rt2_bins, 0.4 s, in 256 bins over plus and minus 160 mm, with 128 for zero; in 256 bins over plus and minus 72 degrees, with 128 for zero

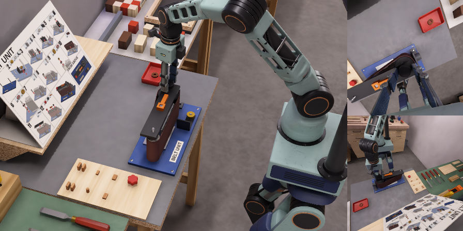R 498 -109 163, 0 0 -100, -19 -98 0, 47. Base. Camera 96 1234 1400, 19 -68 -71, -95 -30 3

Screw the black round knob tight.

0 128 128 128 128 128 216 168 128 128 128
